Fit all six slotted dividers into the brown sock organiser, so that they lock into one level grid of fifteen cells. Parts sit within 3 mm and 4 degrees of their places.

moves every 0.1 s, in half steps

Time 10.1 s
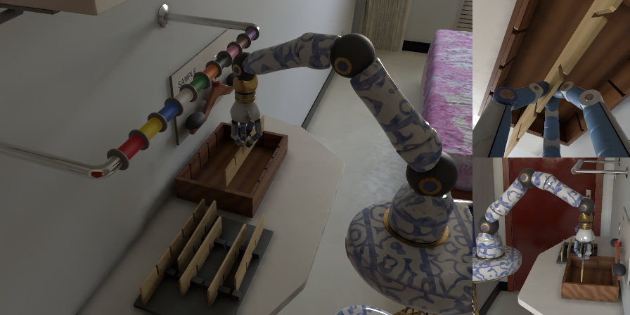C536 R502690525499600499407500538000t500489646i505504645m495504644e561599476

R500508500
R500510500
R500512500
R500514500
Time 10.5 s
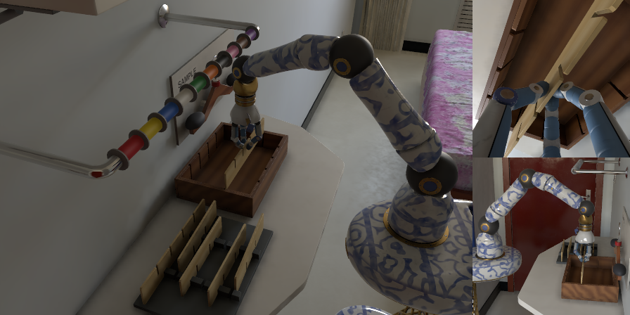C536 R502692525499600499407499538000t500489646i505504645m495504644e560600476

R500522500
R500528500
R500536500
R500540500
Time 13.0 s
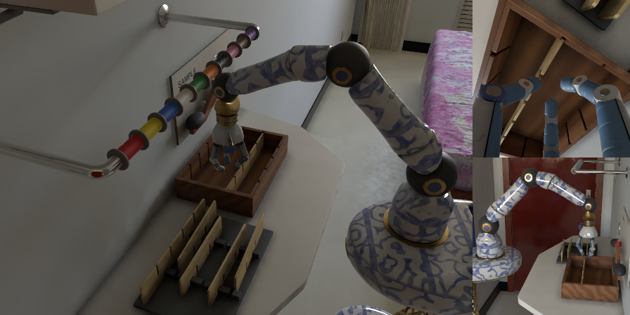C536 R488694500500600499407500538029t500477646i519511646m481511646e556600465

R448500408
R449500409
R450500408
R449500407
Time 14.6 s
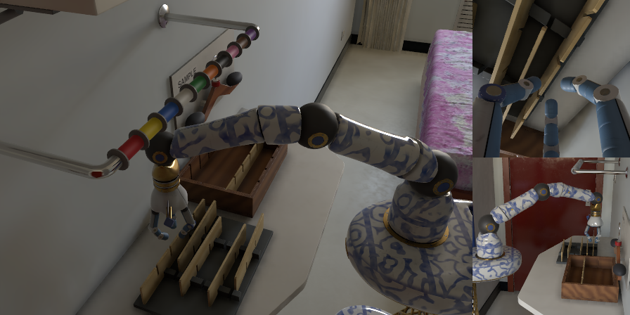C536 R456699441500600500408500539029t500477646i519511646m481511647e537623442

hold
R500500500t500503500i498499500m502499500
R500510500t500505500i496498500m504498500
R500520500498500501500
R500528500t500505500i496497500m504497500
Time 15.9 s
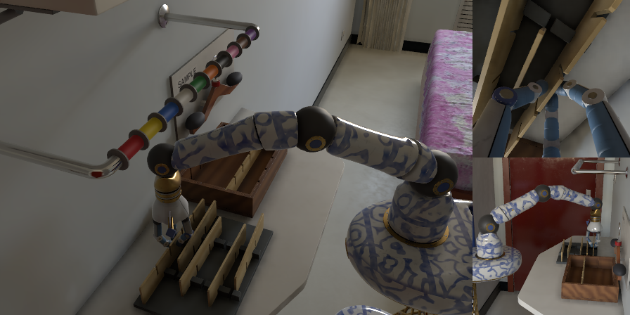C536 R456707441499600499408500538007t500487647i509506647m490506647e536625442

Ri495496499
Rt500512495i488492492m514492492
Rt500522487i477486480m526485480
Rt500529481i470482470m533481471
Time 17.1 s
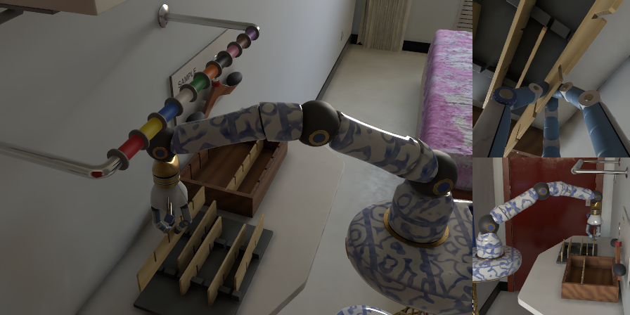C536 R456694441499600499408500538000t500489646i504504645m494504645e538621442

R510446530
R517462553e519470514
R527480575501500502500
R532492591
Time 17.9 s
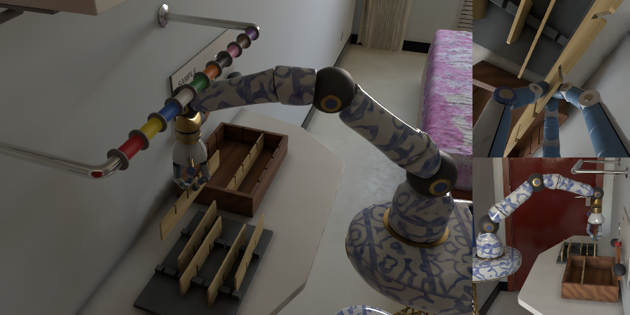C536 R467686472496600500408497538000t500489646i504504645m494504645e547608454

R533502600501500502500
R535502599501500502500
R535502599502500503500
R533500600
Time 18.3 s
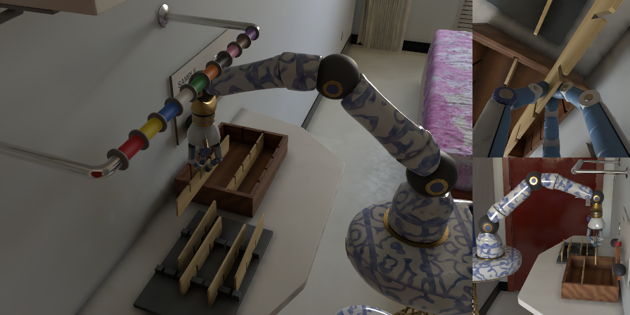C536 R474687493494600500408494538000t500489646i504504645m494504645e550605463

R533500600
R533502600501500502500
R535502599502500503500
R534502597504500502500
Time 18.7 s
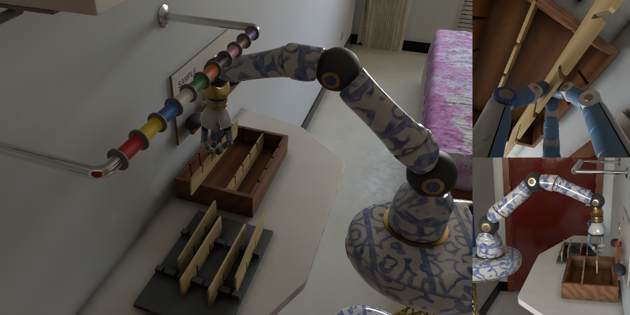C536 R480687515492600501408492538000t500489646i504504645m494504645e553605473

R530502588
R523504573501500502500
R518506550
R511504531501502502500
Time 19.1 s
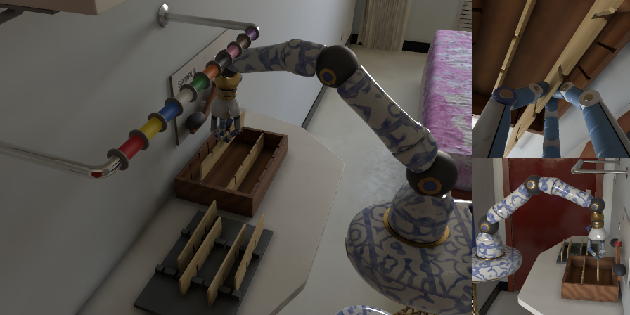C536 R486688530491600502408491538000t500489646i504504645m494504645e554607480

R506502513
hold
hold
hold
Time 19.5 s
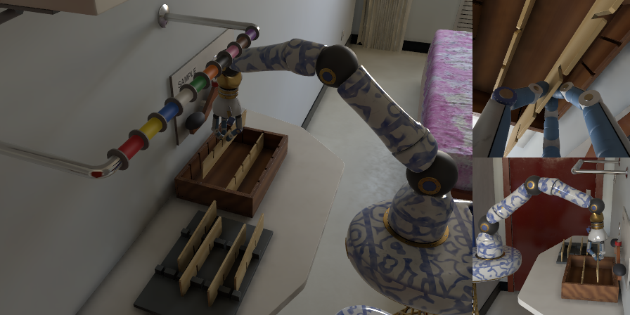C536 R486688532491600502408491538000t500489646i504504645m494504645e554607481

R498504497500498500500
R497508495
R498510497500498500500
R499508498
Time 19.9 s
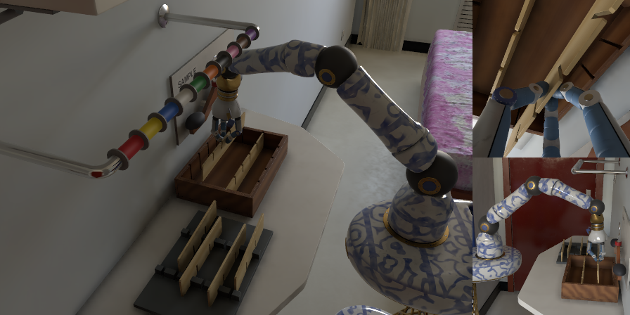C536 R486690531491600502408491537000t500489646i504504645m494504645e554608481

R500508500
R500510500
R498512501
R498516501
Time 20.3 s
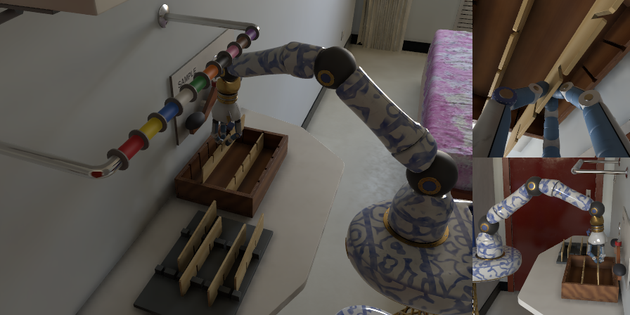C536 R486693531491600502408491537000t500489646i504504645m494504645e553608481

R497520502501500502500
R497526502
R496534500501500502500
R497542499502500503500
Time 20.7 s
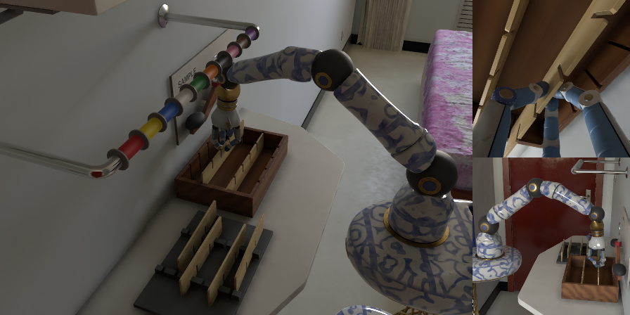C536 R485699532490599503408490537000t500489646i504504645m494504645e552610482

R498542501
R500536500
R500526500t500526483
R500518500
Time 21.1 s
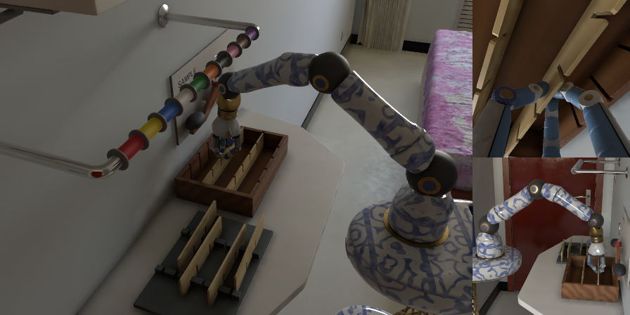C536 R485706532489599504408489537000t500489646i504504645m494504645e551612482

R500514500
R500512500
R500506500
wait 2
R498500501t500514493i484490488m517490489
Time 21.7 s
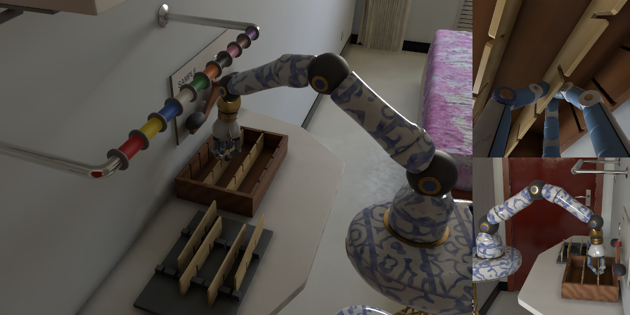C536 R485707532489599504408488537000t500489645i504504645m494504645e550613483

R498496501t500501500i499500500m501500500
R500484500t500499500i501500500m499500500
R500468500t500499499i501500499m499500499
R502452496t500499499i501500499m499500499
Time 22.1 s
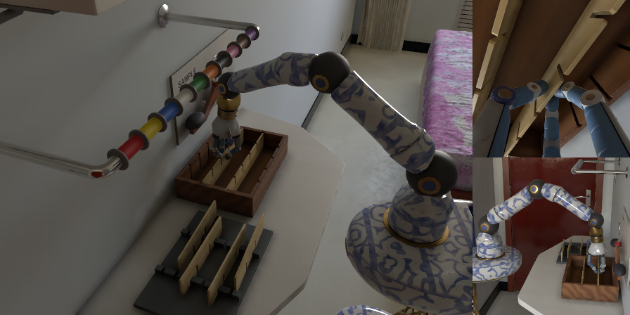C536 R485704532489599504408488537005t500486646i506505646m492506646e551612482

R502446489t500498499i501501499m498501499
R506452465499498498500t500491500i511505500m491505500
R512464437t500490501i514506501m489506501
R516480414498500497500t500493501i512505501
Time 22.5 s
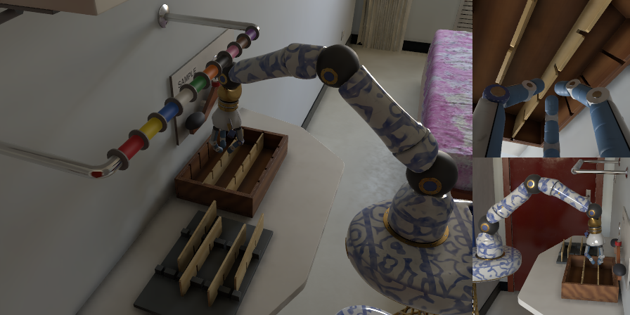C536 R486695525489599503408489536020t500479646i514509646m486509645e555605477

R517490401498500497500m495502501
R518498395498498497500
R520500394498498497500m499500500
R520500394497498495500e520474447
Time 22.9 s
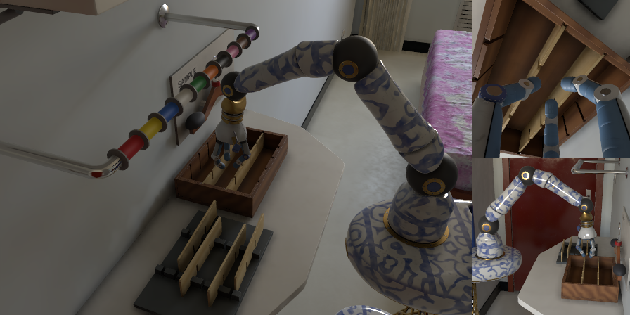C536 R490694503491600502407491536029t500477647i520512646m481511646e560596466

R518500395
R518500395497498495500
R518498395
R518498395498498497500
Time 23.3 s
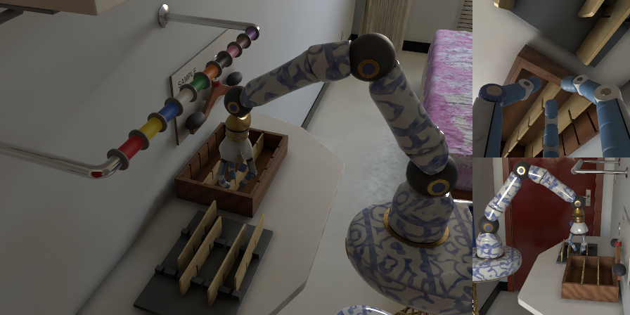C536 R494694481494600501406494535030t500477647i520512646m480511646e565592456

R520500394500498496500
R520500394498498494500
R518500395
R518502395498500497500
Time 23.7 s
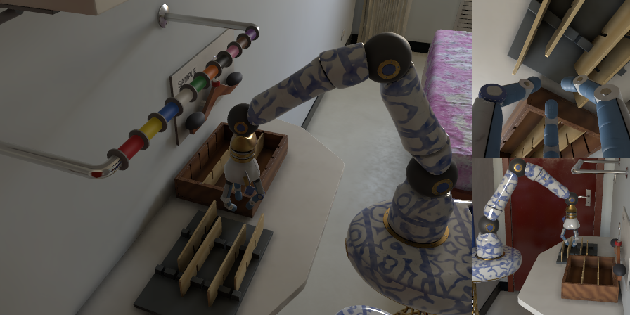C536 R499694458497600501406497534030t500477647i520512646m480511646e570589448

R518502398498498497500
R515510409498498497500
R513518428498500497500
R508522454496500498500
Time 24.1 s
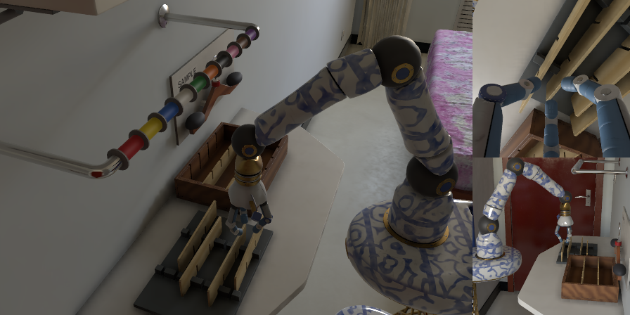C536 R502696439499600500406499533030t500477647i520512646m480511646e571588442

R505520478
R500512493
R499504498
hold
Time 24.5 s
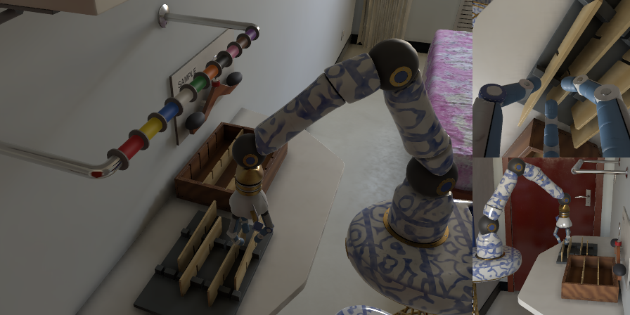C536 R503699436499600499406500533030t500477647i520512646m480511646e570589441

hold
R501510502t500505500i496498500m504498500
R501520502502500499500
R501530502t500505500i496498500m504498500
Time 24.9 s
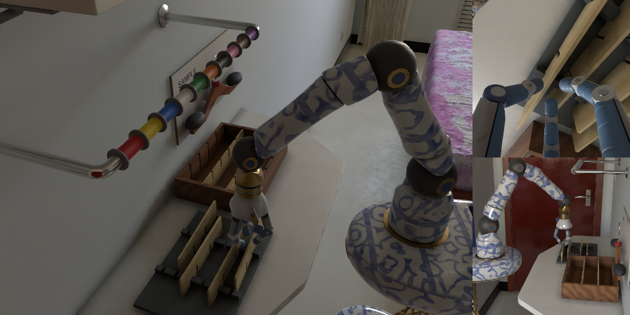C536 R503701436500600499406500533024t500480647i518511647m483510646e569590441

R501532502t500505500i496497500m504497500
R501526502t500505500i496497500m504497500
R500520500t500505500i496497500m504497500
Rt500505500i496498500m504498500
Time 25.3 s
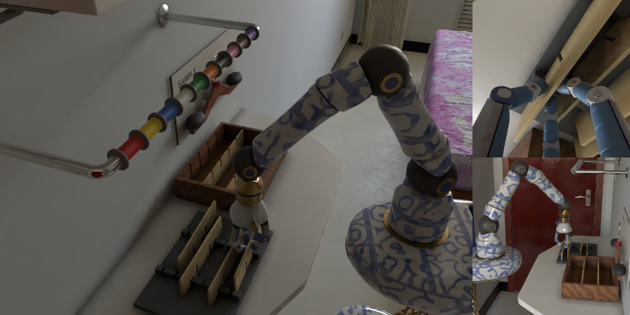C536 R503707437500600499406500533012t500487647i513507647m487507647e566592440

Rt500505500i496498500m504498500
Rt500501500i496498500m504498500
R500500500i495497500m500499500
Ri495496499
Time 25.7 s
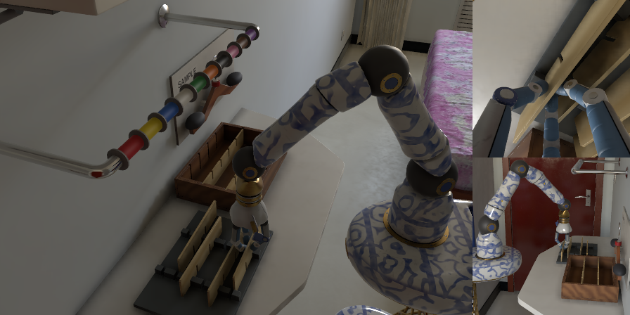C536 R503707436500600499406500533008t500487647i509506647m490506647e566592440

Rt500500499i495496499
Rt500503499i498498499m502499499
Rt500513493i486491490m515492491
Rt500523487i475485479m527485480
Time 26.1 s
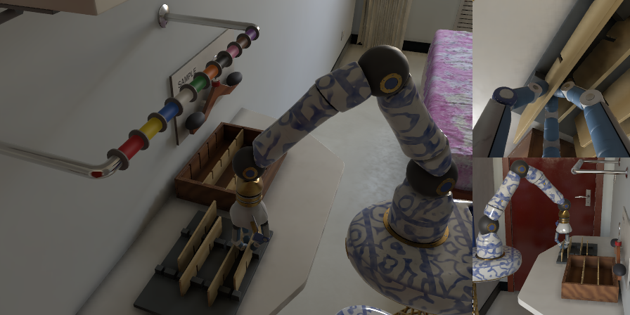C536 R503707436500600499406500533002t500488646i505505646m493505645e566592440

Rt500529481i469480470m531481473
R500498500i471481472
R500488500t500527482i471481472m528483474
R500474500
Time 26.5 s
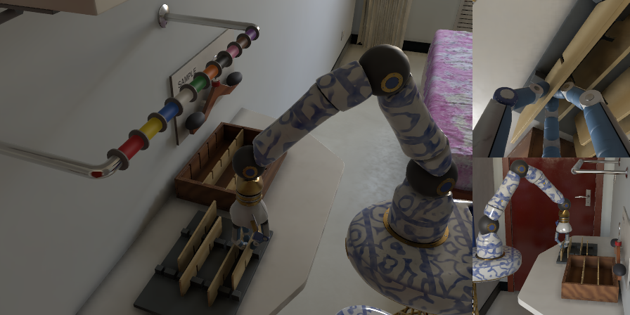C536 R503705436500600499406500533000t500490646i504504645m494504644e566592440

R500450500
R501430502
R502426506500498500500
R500432514500494500500
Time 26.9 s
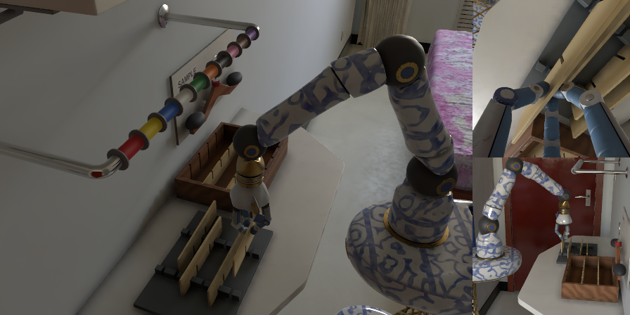C536 R503692437499600499405500532000t500490646i504504645m495504644e573588442

R499450539500486500500
R501468564502476499500
R500484585502468499500
R501494594500464500500
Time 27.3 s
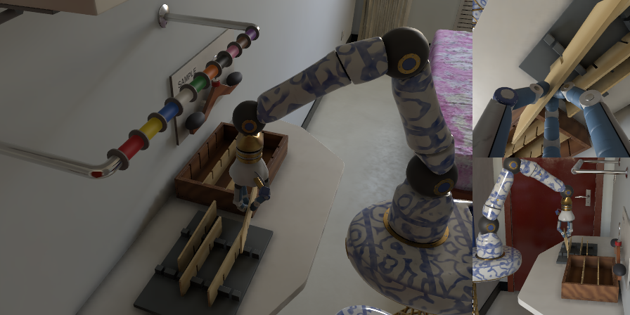C536 R503685451499600499401500513000t500490646i504504645m495504644e576586447

R500498600500462500500
R501500602502462499500
R502500599502462499500
R502500599500462500500
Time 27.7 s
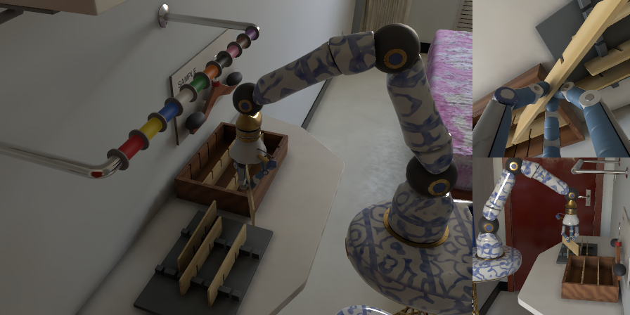C536 R503685472500600499401499486000t500490646i504504645m495504644e574586454

R502500599500462500500
R502500599502462499500
R500500600502462499500
R500498600501462502500
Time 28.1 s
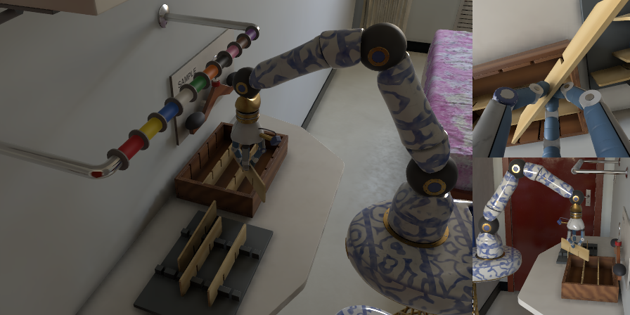C536 R503686494500600499409499459000t500490646i504504645m495504644e571589462

R502500599501462502500
R502500599503462501500
R499498598502462499500
R500498600500462500500
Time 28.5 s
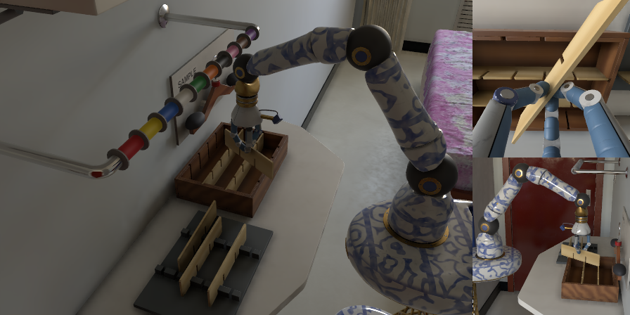C536 R503685515500600498424499435000t500490646i504504645m495504644e567593472

R502500599500462500500e481530548
R502500599501462502500
R499500598503462501500
R501502597503462501500
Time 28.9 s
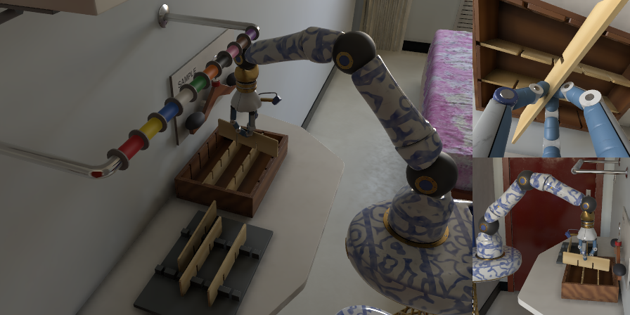C536 R503685536500600499444499417000t500490646i504504645m495504644e563601484

R501506587500466500500
R502510573500472500500
R501514549501480502500
R498514527501488502500
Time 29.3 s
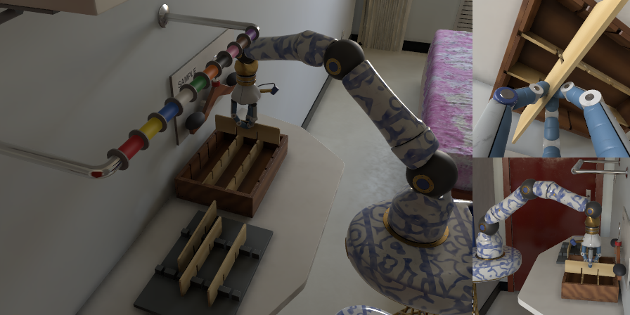C536 R503688549499600498461498408000t500490646i504504645m495504644e561609494

R499508510
hold
hold
hold
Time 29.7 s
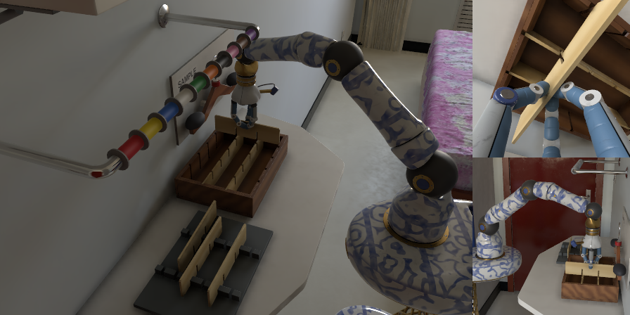C536 R503689550499600498462498408000t500490646i504504645m495504644e561611495

R499500498503498501500
R499500498501496502500
R499500498501494502500
R500504500500496500500
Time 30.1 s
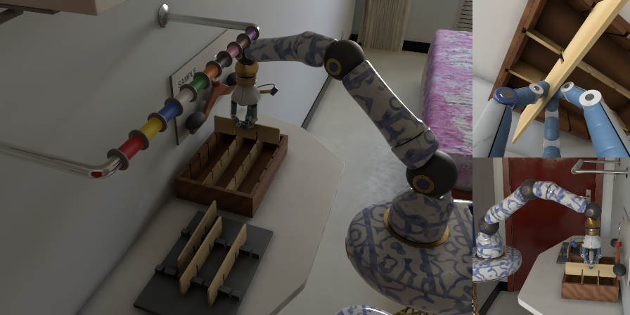C536 R503689550498600499465499406000t500490646i504504645m495504644e561610495

R499508498
R499508498
R500508500
R500510500
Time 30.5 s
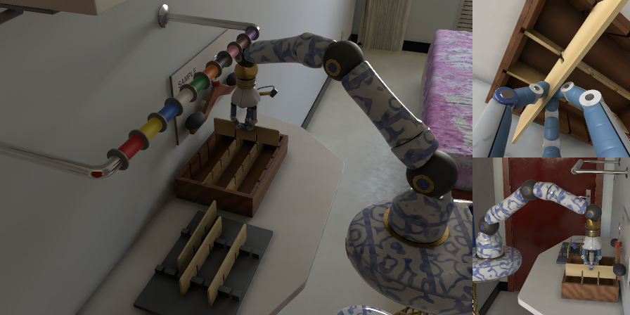C536 R503691550499600499465499406000t500490646i504504645m495504644e561610495

R500512500
R500516500
R502520499
R502524499
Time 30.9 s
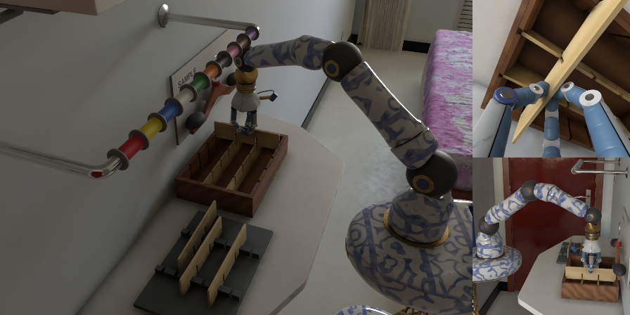C536 R503695550499600499465499406000t500490646i504504645m495504644e561611496

R500524500
R500524500
R500522500
R500520500
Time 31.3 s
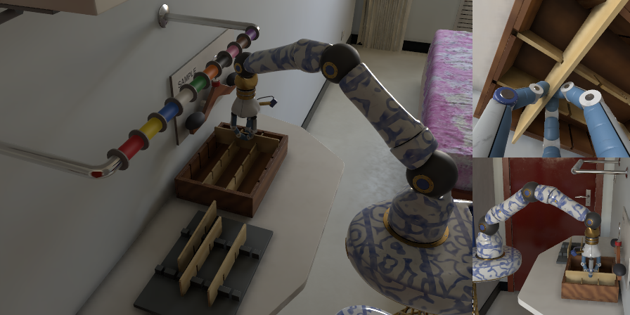C536 R503700550499600499465499406000t500490646i504504645m495504644e560613496

R500520500
R500522500
R500524500
R500520500
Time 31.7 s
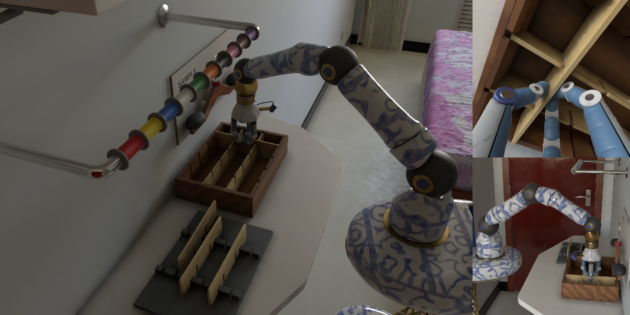C536 R503705550499600499465499406000t500490646i504504645m495504644e559614497

R500516500
R500512500
R500510500
R500508500
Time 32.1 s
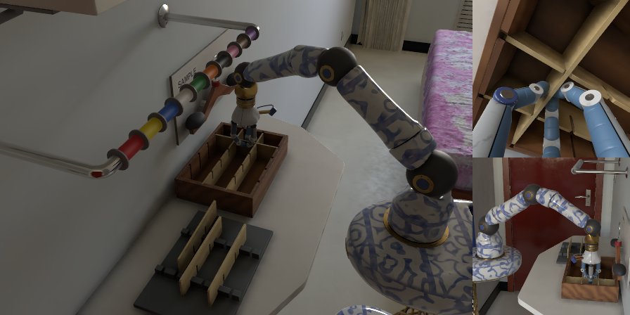C536 R503707550499600499465499406000t500490646i504504645m495504644e558615498

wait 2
R500500500t500514492i484489488m516490489
R500496500t500499500i499500500m501500500
R500484500i501500500m499500500
R500468500t500499500i501501500m499501500
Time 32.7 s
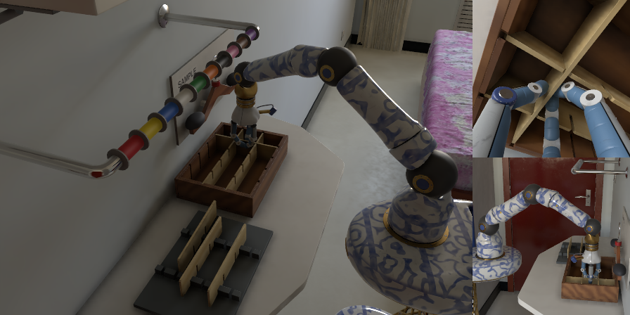C536 R503706550499600499465499406004t500487647i506506646m493505645e559615497

R501452497t500499499i501500499m499501499
R500444488500504500500t500498499i502501499m498501499
R496452464500514500500t500492499i509504500m492504500
R493466438500524500500t500489500i512505501m490505502
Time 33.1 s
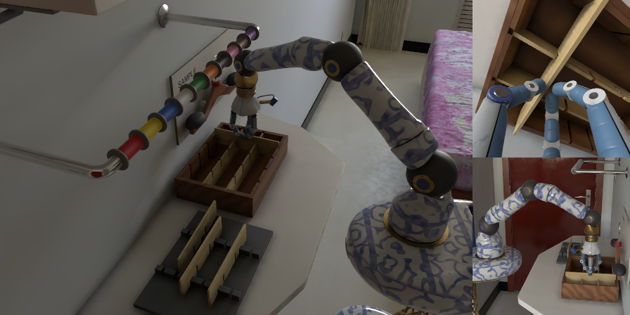C536 R503696547498600500461499408012t500480647i509507645m491507644e561610494

R490480414500530500500t500492499m490504502
R489490405500536500500t500497500m494503501
R488498401497538499500t500502500
R488500401497536499500
